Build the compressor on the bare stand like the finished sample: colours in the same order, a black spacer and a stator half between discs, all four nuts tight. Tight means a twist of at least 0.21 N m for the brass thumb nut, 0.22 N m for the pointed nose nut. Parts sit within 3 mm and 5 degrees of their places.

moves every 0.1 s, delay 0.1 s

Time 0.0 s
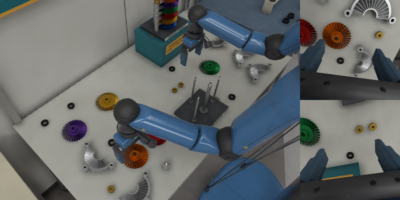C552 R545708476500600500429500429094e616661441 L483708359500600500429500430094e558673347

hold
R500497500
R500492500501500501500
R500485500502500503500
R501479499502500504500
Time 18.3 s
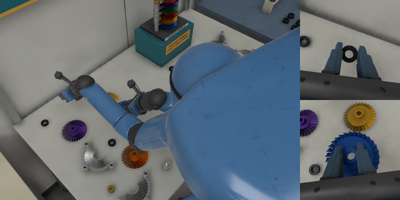C552 R471726418441572537553500585027e584686376 L402727437440571537553500585030e496687359

R504497499 B488470526
B486463531
B484457536
B482453540
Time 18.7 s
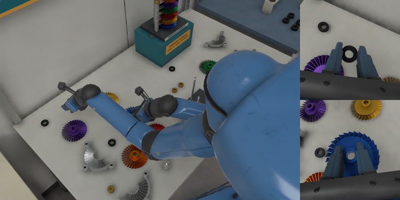C552 R481726407437571531544500590027e597686375 L410727419437571531544500590030e510687350

B481450543
L501499500 B481447546
B480445548
B480445547
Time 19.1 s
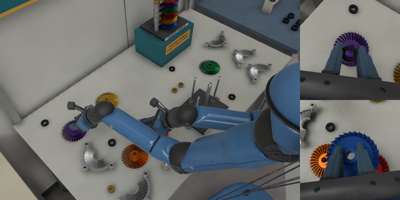C552 R496726391433571522531500595027e615686376 L424727393433571522531500595030e532687340

B480446546
B481448544
B482451542
B484456538
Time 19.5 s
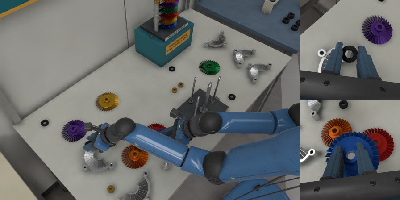C552 R513725379430571513518500598027e633686381 L442726371430571513518500598030e556687333

B485462533
B488468528
B490474523
B493482516
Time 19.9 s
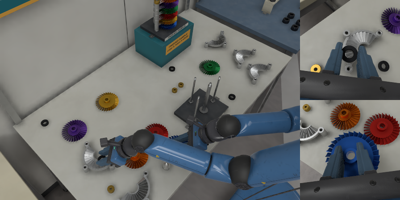C552 R525725372429571506509500600027e644686384 L454726358429571506509500600030e572687330

B496490508
hold
hold
hold
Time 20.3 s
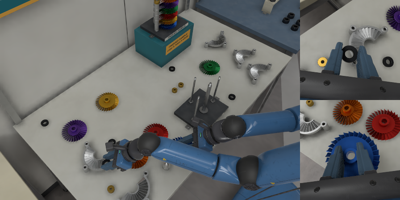C552 R526725371429571505507500600027e646686385 L456726356429571505508500600030e574687330

hold
hold
hold
hold
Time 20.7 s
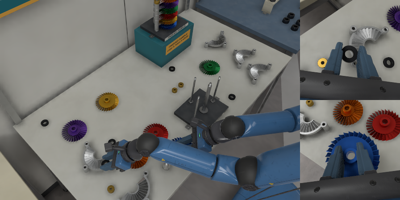C552 R526725371429571505507500600027e646686385 L456726356429571505508500600030e574687330

hold
hold
R501491504500501500500
R503481510500503500500
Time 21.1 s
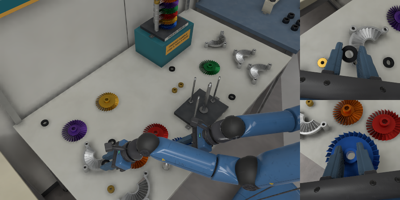C552 R526724372430571506508500600027e646686385 L456727356430571505508500600030e574687330

R504467517500505500500
R505455524500507500500
R506446528500508500500
R506443530500509500500
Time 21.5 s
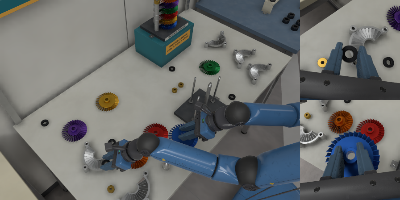C552 R529706381430571512517500598027e645686387 L456726356429571505508500600030e574687330

R506442531500509500500
R508444531500509500500
R514455533501510500500
R522468534501510500500
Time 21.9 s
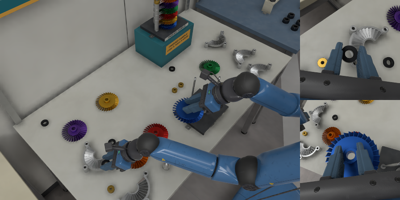C552 R533683395433571522531500595027e640683390 L456727356430571505508500600030e574687330

R533487537500509500500
R541504539500509500500
R546513540500509500500
R549517540500509500500
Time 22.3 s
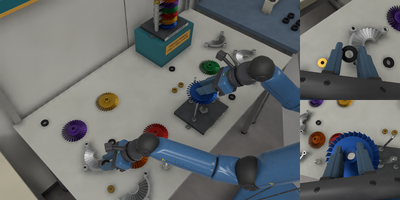C552 R550682412436571530543500590027e650689395 L456727356430571505508500600030e574687330

R547518538501509500500
R542517534501508500500
R531512525500506500500
R520507516500504500500
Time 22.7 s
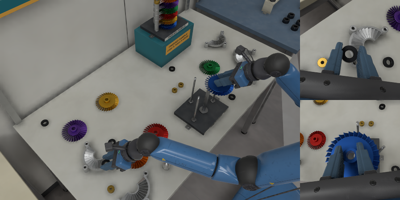C552 R568689427440571537553500585027e666696398 L456726356429571505508500600030e574687330

R509503508
hold
hold
hold
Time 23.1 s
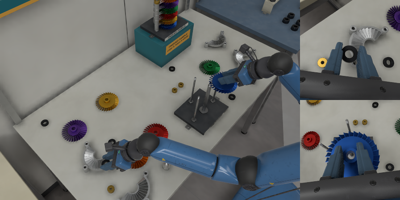C552 R570690429441571538555500584027e668696398 L456727356430571505508500600030e574687330

R495500501
R488500503
R480500505
R475500506
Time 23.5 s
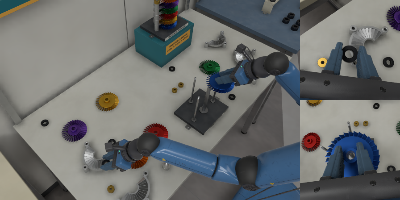C552 R565691430441571538555500584027e664695399 L456726356429571505508500600030e574687330

R480502505
R489505502
R496509501
R500513500
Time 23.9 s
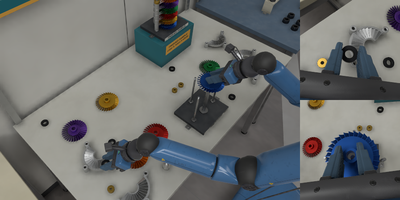C552 R558694432441571538555500584027e660694400 L456727356430571505508500600030e574687330

R501515500
R501515500
R501512500
R500508499
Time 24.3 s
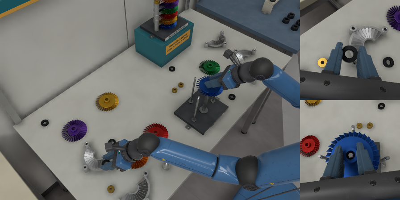C552 R558700432441571538554500584027e664695399 L456726356430571505508500600030e574687330

R500503499
hold
hold
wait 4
R501509499
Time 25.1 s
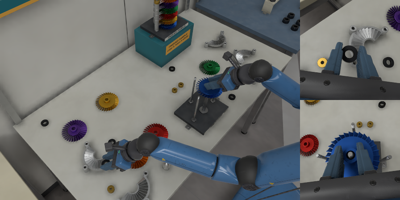C552 R558701432441571539555500584027e664695399 L456726356430571505508500600030e574687330

R501521499
R500535499
R500544499
R500549499
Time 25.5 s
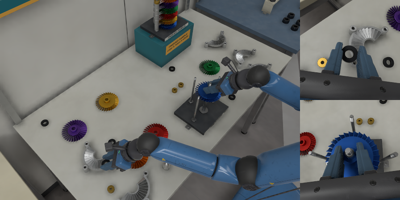C552 R558713432441571539555500584027e669696399 L456726356429571505508500600030e574687330

R500549499
R500545499
R500539499
R500526499
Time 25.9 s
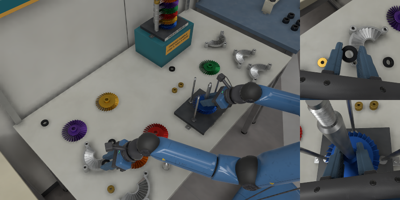C552 R558734432441571539555500584027e672697398 L456726356429571505508500600030e574687330

R500513499500500500515
R500504499500500500514
R500500499
hold
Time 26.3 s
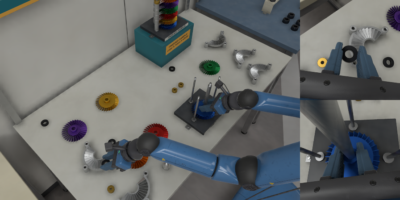C552 R558739432441571539555500584028e672697398 L456726356429571505508500600030e574687330

hold
hold
R501499500 L502499501
R505494497 L508496504500501500500
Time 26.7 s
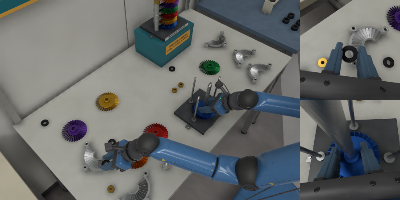C552 R558739431441571539555500584041e672697398 L456726356430571505508500600030e574687330

R510489494500501500493 L516492509500503500500
R518482492497503502500 L530487518500505500500
R525477492493506504500 L542481525500507500500
R529481501485514509500 L549478529500508500500
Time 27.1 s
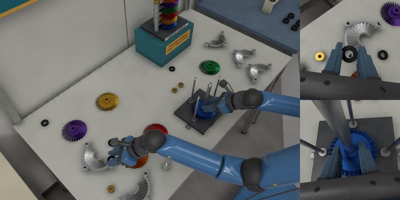C552 R564733429441571538557504582034e680698397 L466722362430571509513500599030e584692329

R530489511476522514500 L552477531500509500500
R529496519469529518500 L553477532500510500500
R528499524464533519500 L553477532500510500500
R529501526461534518500 L553478532500509500500
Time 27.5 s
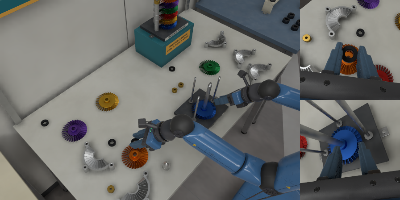C552 R577729434437571532576546546034e692699395 L489712376432570519527500596030e598696328

R529502527461534517500 L553478532500509499500
R529502526461534516500 L553477532500509499500
R529501526459535514500 L554477532500510500500
R530501526459534512500 L554477532500510500500
